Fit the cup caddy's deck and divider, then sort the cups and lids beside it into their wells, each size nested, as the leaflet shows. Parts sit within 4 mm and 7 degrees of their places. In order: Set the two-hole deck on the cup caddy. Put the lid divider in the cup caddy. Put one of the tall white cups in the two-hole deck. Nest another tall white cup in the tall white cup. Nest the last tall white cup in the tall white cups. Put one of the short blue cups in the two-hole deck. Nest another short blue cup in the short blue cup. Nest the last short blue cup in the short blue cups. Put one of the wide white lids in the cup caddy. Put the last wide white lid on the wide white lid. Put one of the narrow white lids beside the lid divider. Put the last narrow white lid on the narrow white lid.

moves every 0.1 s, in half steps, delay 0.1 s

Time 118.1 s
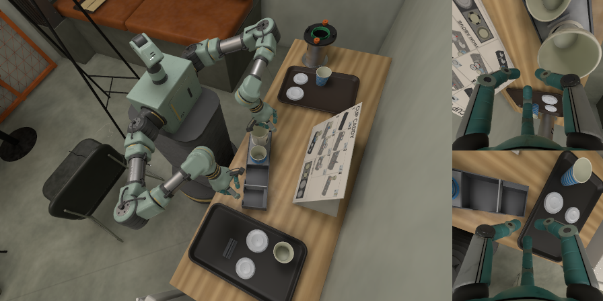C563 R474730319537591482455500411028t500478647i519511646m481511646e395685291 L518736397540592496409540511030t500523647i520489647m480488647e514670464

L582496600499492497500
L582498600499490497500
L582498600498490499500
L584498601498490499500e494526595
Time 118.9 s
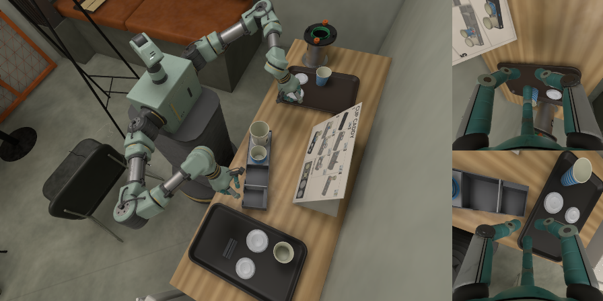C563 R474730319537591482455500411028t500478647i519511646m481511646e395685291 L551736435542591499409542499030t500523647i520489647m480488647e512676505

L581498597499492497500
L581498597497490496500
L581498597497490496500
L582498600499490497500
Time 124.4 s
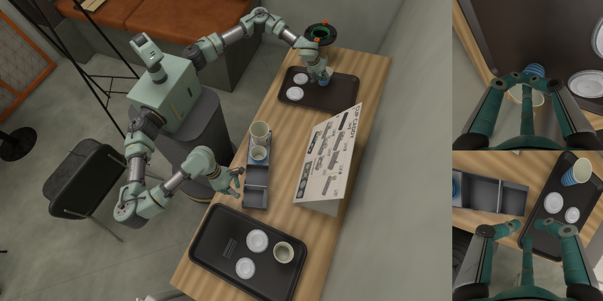C563 R474730319537591482455500411028t500478647i519511646m481511646e395685291 L590762480545589504413545482000t500504647i506496646m493495647e509696522

L496446498
L496434498499502497500
L493418496500504500500
L491402495500508500500
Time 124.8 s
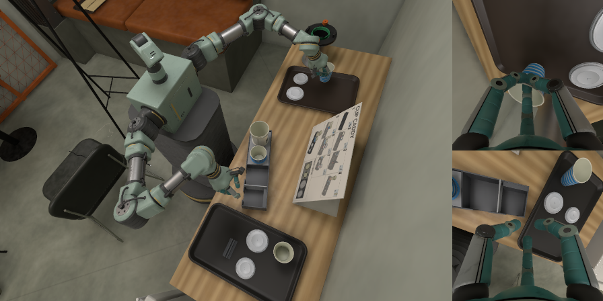C563 R474730319536591482455500411028t500478647i519511646m481511646e395685291 L590753480546589503413546482000t500504647i506496646m493495647e508693522

L489386491500510500500
L489376491500510500500
L487372491500512500500
L486370488500512500500
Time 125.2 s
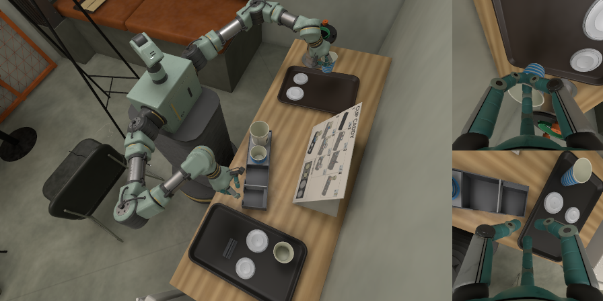C563 R474730319537591482455500411028t500478647i519511646m481511646e395685291 L588729478546589500412546488000t500504647i506496646m493495647e506682523

L479374479500514500500
L468382467500516500500
L448404449500518500500
L431430430502520501500
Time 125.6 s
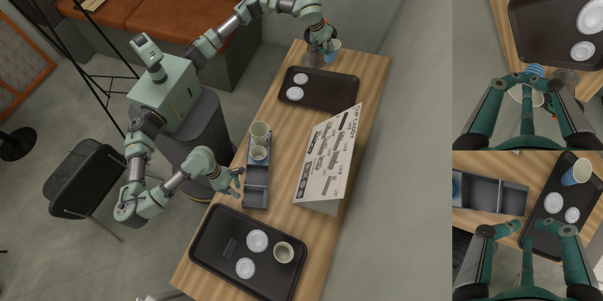C563 R474730319536591482455500411028t500478647i519511646m481511646e395685291 L584711474546589496411546496000t500504647i506496646m493495647e504675521

L420460417502522501500
L415480410500522500500
L411492408500520500500
L411496408500520500500
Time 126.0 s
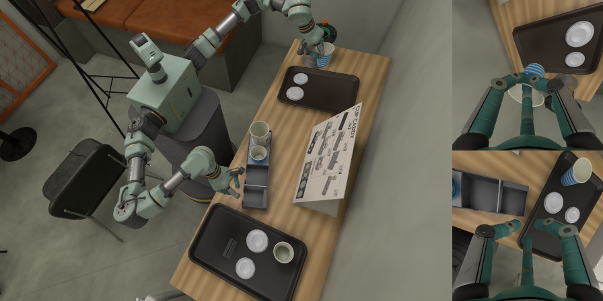C563 R474730319537591482455500411028t500478647i519511646m481511646e395685291 L570704459545589490411546508000t500504647i506496646m493495647e503669520

L411498408500522500500
L412500406499522502500
L412500406499522502500
L411498408499522502500
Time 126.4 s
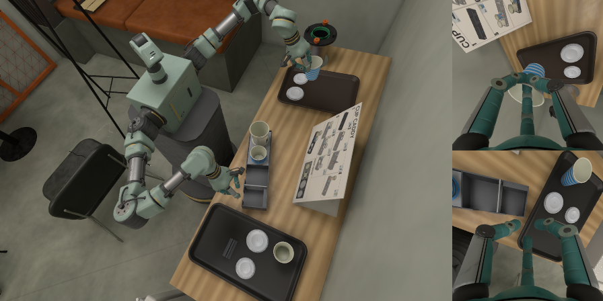C563 R474730319536591482455500411028t500478647i519511646m481511646e395685291 L554704442543589485413546520000t500504647i506496646m493495647e504666516

L411498408500522500500
L411498408500522500500
L413498409500520500500
L413498409499520502500
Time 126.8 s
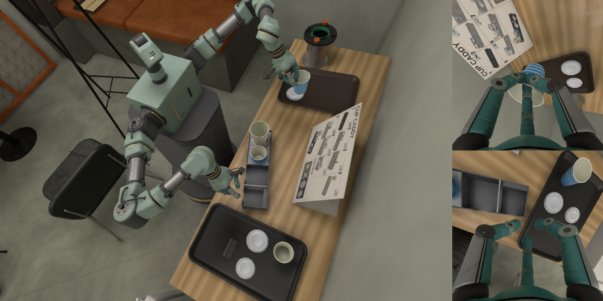C563 R474730319536591482455500411028t500478647i519511646m481511646e395685291 L538704424541589479417546532000t500504647i506496646m493495647e506663507

L413498409499522502500
L411498408500522500500
L411498408500522500500
L411498408500522500500
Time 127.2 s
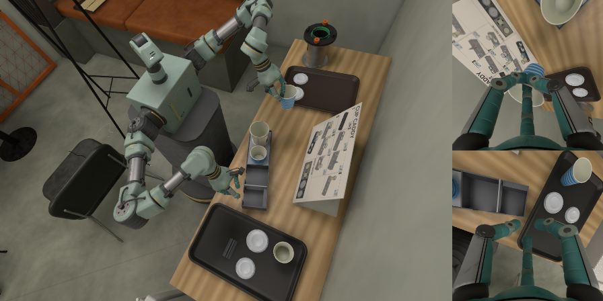C563 R474730319536591482455500411028t500478647i519511646m481511646e395685291 L522704407538589475422545542000t500504647i506496646m493495647e508658494

L413498409499522502500
L413500409497522501500
L415506410497522501500
L418518413500522500500
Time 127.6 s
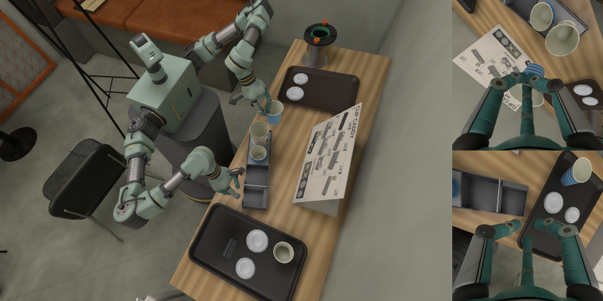C563 R474730319537591482455500411028t500478647i519511646m481511646e395685291 L506704390534589469428545552000t500504647i506496646m493495647e508655477

L426544423500522500500
L438570434500522500500
L456596455499518502500
L473606474497516501500
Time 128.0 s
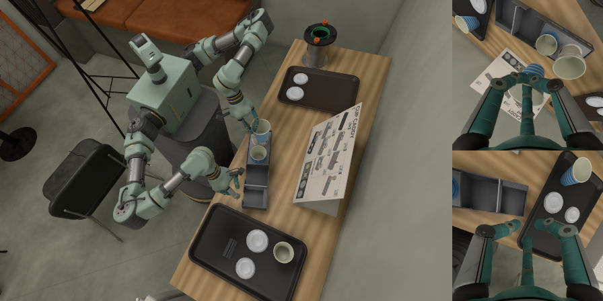C563 R474730319537591482455500411028t500478647i519511646m481511646e395685291 L492716374529589465437545563000t500504647i506496646m493495647e508659457

L484598487497512501500
L489582494498510499500
L492564498
L496548500
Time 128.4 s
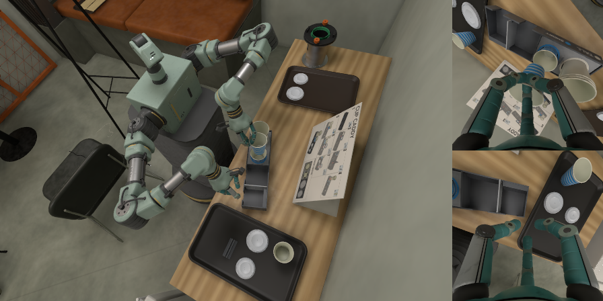C563 R474730319536591482455500411028t500478647i519511646m481511646e395685291 L490731372527589463440545566000t500504647i506496646m493495647e510667454

L497526501
L499510502
hold
hold
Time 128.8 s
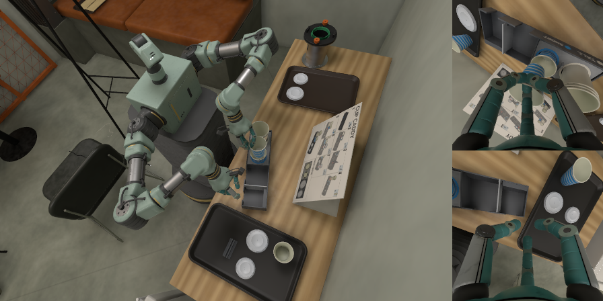C563 R474730319537591482455500411028t500478647i519511646m481511646e395685291 L490736372527589463441546567000t500504647i506496646m493495647e512671452

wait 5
L502498505
hold
hold
L498498504
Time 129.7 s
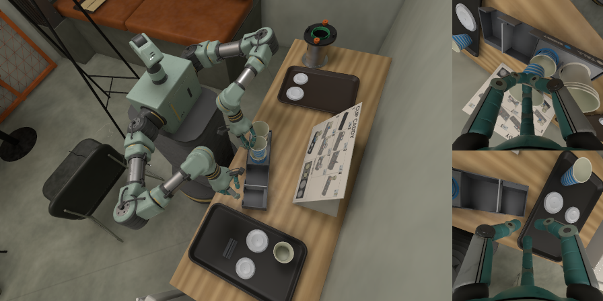C563 R474730319537591482455500411028t500478647i519511646m481511646e395685291 L490736372527589463441546567000t500504647i506496646m493495647e512671452

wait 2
L495500504506500501500
L494506506511500501500
L493524508514500503500
L493544508514500503500
